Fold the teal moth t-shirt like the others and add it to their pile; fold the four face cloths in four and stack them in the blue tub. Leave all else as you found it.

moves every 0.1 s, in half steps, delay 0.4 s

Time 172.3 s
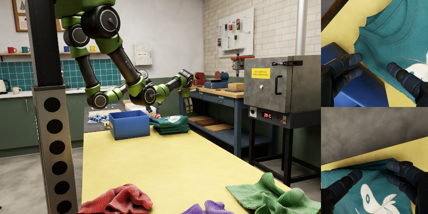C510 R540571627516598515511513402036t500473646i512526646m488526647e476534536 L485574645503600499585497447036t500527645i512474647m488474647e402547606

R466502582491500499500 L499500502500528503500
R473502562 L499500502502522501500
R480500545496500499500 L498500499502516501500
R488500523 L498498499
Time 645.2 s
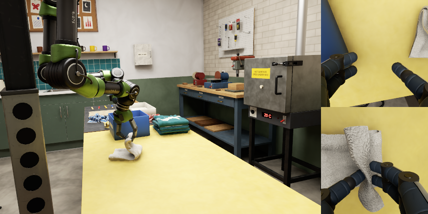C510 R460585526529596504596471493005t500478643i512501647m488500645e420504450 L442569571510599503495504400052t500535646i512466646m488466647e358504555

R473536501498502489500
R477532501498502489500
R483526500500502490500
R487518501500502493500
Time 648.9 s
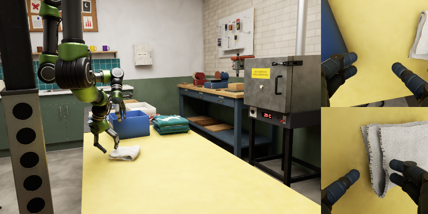C510 R432595527536593499593464492045t500469646i512531646m488530647e428504447 L442569571510599503495504400052t500535646i512466646m488466647e358504555

R504422488502500511500
R524424480505506511500
R547434471506514509500
R566448465509520508500
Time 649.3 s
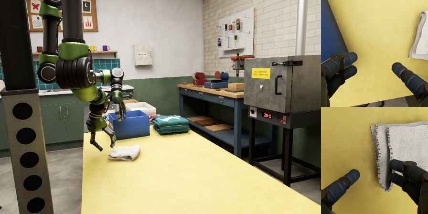C510 R429592528533594500594467492045t500469646i512531646m488530647e429503446 L442569571510599503495504400052t500535646i512466646m488466647e358504555

R575458462510522507500
R581464461508522506500
R583468460509522504500
R585474462508522503500
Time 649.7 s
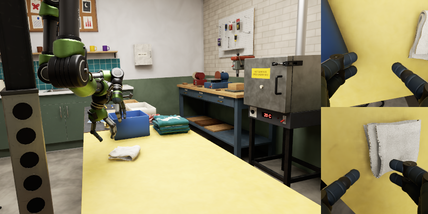C510 R433579524526596502596474487045t500469646i512531646m488530647e423501437 L442569571510599503495504400052t500535646i512466646m488466647e358504555

R585480462508522503500
R587488463506522502500
R588494464506524499500
R590498465506524499500
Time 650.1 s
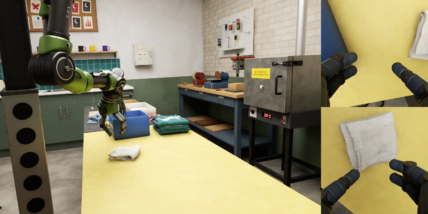C510 R445573518522597504595479475045t500469646i512531646m488530647e414499435 L442569571510599503495504400052t500535646i512466646m488466647e358504555

R590500465506522499500
R590500468506522499500
R589502467506522499500
R590502468506522499500
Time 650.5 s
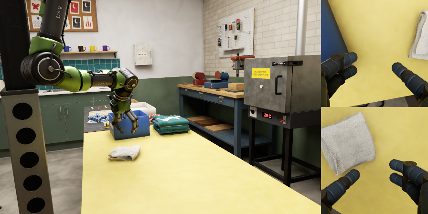C510 R460571512521598505591482462045t500469646i512531646m488530647e405499442 L442569571510599503495504400052t500535646i512466646m488466647e358504555

R590502465506520499500
R590500465506520499500
R587500465504520501500
R580500468504520501500
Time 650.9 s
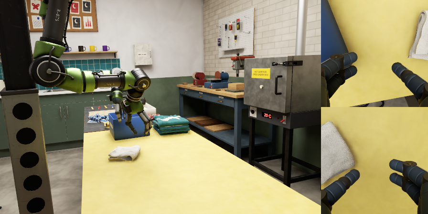C510 R476571507522597506585484450045t500469646i512531646m488530647e404501452 L442569571510599503495504400052t500535646i512466646m488466647e358504555

R573500472504518501500
R556500478503514499500
R541500482501510498500
R524500490501506498500
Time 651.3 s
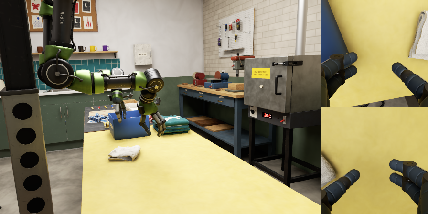C510 R493571500522597507578487438045t500469646i512531646m488530647e413504461 L442569571510599503495504400052t500535646i512466646m488466647e358504555

hold
hold
hold
L501506488t500501500i500498500m500498500
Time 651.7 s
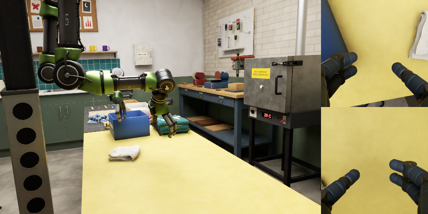C510 R502571497523597507573488432045t500469646i512531646m488530647e418505463 L442569571510599503495504400052t500535646i512466646m488466647e358504555

L506514477499502502500
L510524461495502504500
L514530451494502505500
L516534445492500504500
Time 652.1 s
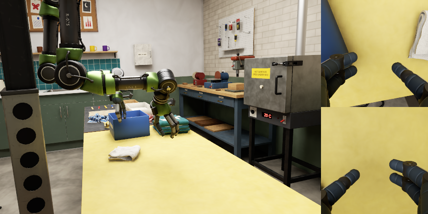C510 R504571497523597507572488431045t500469646i512531646m488530647e419505464 L442569571510599503495504400053t500535646i512466646m488466647e358504555

L518536442492500504500
L518538442491500506500
L518538442491500506500
L518536442491500506500
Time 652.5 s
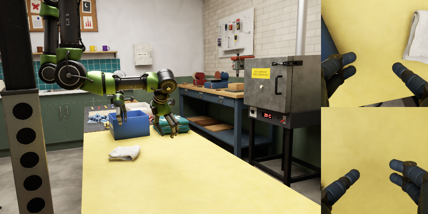C510 R504571497523597507572488431045t500469646i512531646m488530647e419505464 L445574564507600500494501400055t500536646i512465646m488464647e360504557

L515538443492502504500
L516540445492502504500
L512544448492502504500
L511548452491500503500
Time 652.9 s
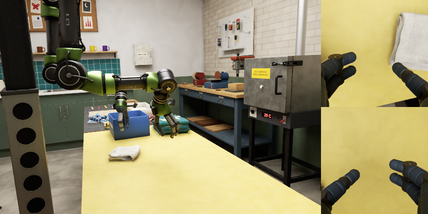C510 R504571497523597507572488431045t500469646i512531646m488530647e419505464 L448580555504600496494497400055t500536646i512465646m488464647e363505559

L507554459491500503500
L506554467489498502500
L502550472
L502538480493500500500
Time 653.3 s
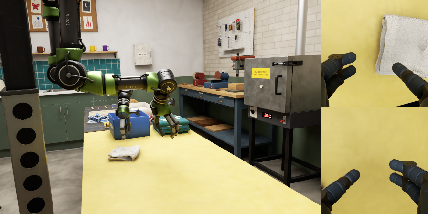C510 R504572497523597507572488431045t500469646i512531646m488530647e419505464 L450587546501600492493492401055t500536646i512465646m488464647e369505561

L500528486494500501500
L500518493
L498512496
L498510499
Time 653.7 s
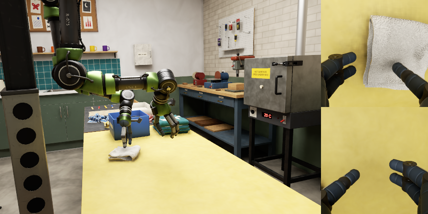C510 R504572497523597507572488431045t500469646i512531646m488530647e419505464 L452596540499599487494487401055t500536646i512465646m488464647e375505561

L498508499
L498510499
L497510501
L499510502
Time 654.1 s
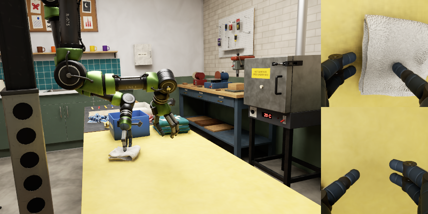C510 R504572496523597507572488431045t500469646i512531646m488530647e419505464 L452599538499599485494485401055t500536646i512465646m488464647e378505561

L499508502
L498508499t500501499
hold
hold
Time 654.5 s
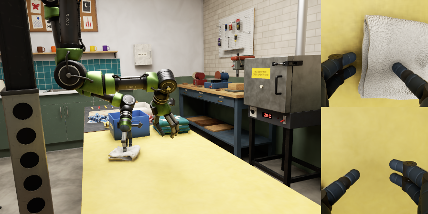C510 R504572496523597507572488431045t500469646i512531646m488530647e419505464 L452601538499599485494484401055t500536646i512465646m488464647e379505561

hold
Lt500495500i500505500m500505500
hold
hold
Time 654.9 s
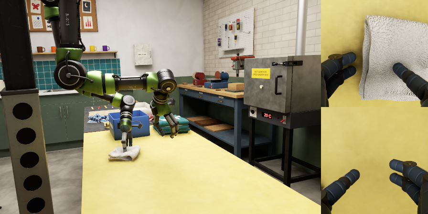C510 R503571497523597507572488431045t500469646i512531646m488530647e419505464 L452601538499599485494485401055t500537645i512465646m488465646e379505561

Lt500496500i500505500m500505500
Lt500496500i500505500m500505500
hold
Lt500496500i500504500m500504500
Lt500500501i500504500m500504500
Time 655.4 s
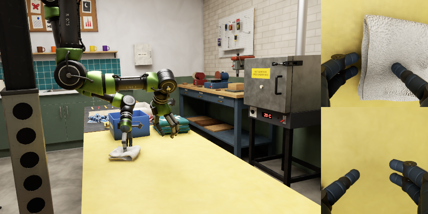C510 R504572496523597507572488431045t500469646i512531646m488530647e419505464 L452602538499599485494485401049t500534645i512469646m488469646e379505561

Li500504500m500504500
Li500504500m500504500
Li500504500m500504500
Li500504500m500504500
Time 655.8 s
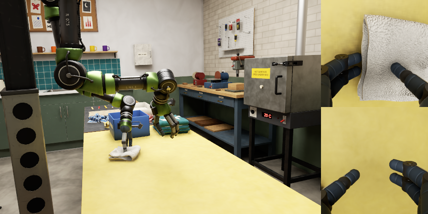C510 R504572496523597507572488431045t500469646i512531646m488530647e419505464 L452602538499599484494484401043t500533645i512473646m488473646e380505561

Li500504500m500504500
Li500504500m500504500
Li500504500m500504500
Li500504500m500504500
Li500505500m500504500
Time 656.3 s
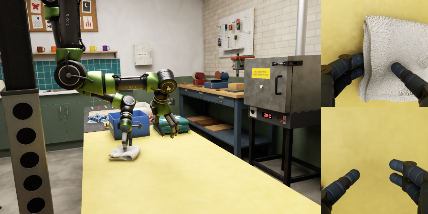C510 R504571497523597507572488431045t500469646i512531646m488530647e419505464 L452602538499599484494484401039t500534646i512478646m488478646e380505561

Li500505500m500505500
Li500505500m500505500
Li500505500m500505500
Li500505500m500505500
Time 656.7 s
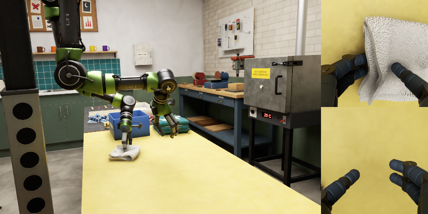C510 R504572497523597507572488431045t500469646i512531646m488530647e419505464 L452602538499599484494484401035t500534646i512483646m488482646e380505561

Li500506500m500505500
Li500506500m500505500
Li500506500m500506500
Li500507500m500506500
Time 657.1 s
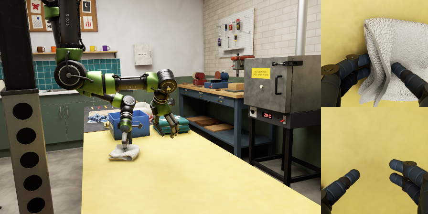C510 R504572497523597507572488431045t500469646i512531646m488530647e419505464 L452602538499599484494484401031t500534646i512487647m488487647e380505561

Li500507499m500506500
Li500507499m500506500
Lt500498500i500503499m500502499
Lt500488497i500510495m500509495
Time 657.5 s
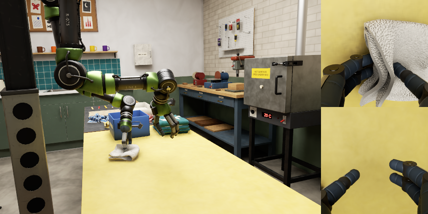C510 R504571497523597507572488431045t500469646i512531646m488530647e419505464 L452602538499599484494484401026t500534646i512492648m488492647e380505561

Lt500477493i500516491m500515491
Lt500471490i500521488m500519489
hold
Lm500513493
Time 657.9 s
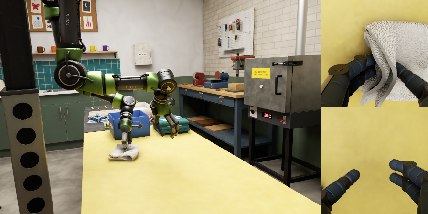C510 R504571497523597507572488431045t500469646i512531646m488530647e419505464 L452602538499599484494484401021t500534646i512497647m488496647e380505561

Li500514492
hold
hold
hold
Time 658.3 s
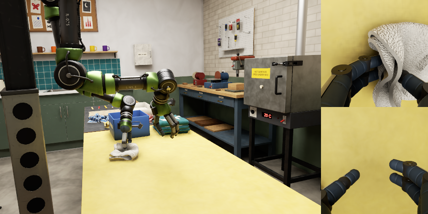C510 R504571496523597507572488431045t500469646i512531646m488530647e419505464 L452602538499599484494484401006t500527643i512504644m488504643e380505561

hold
L496500502
L496498502
L496494502
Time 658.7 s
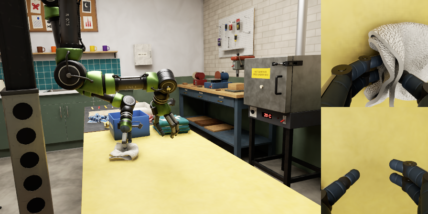C510 R504572496523597507572488431045t500469646i512531646m488530647e419505464 L452602538499599484494484401005t500527643i512504644m488505642e380505561

L496492499t500477492
L496484499503498499500
L497476498504496498500i500515492
L497466498507494497500
L496458495507492497500m500512493
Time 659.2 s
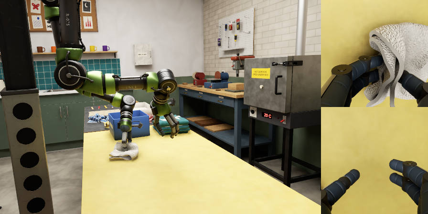C510 R504572496523597507572488431045t500469646i512531646m488530647e419505464 L452601538499599484494484401005t500526643i512504644m488505642e379505561

L496452495509490497500m500513493
L495450497508490496500
L497448501507486497500
L496450502507484497500
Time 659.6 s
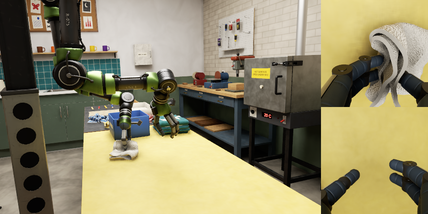C510 R504571496523597507572488431045t500469646i512531646m488530647e419505464 L452597538500599487496487401004t500526643i512505644m488505643e376505561

L497450508507480497500
L494450508506480499500t500478492
L495450511504478498500
L495450511504480498500t500478492
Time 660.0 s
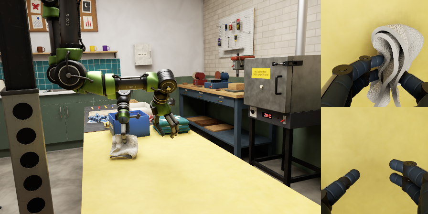C510 R504571496523597507572488431045t500469646i512531646m488530647e419505464 L452588538503600492503492400004t500526643i512505644m488505643e369505561

L495454511504480498500
L496460509504482498500t500478492
L497468508504486498500
L497476505501490498500
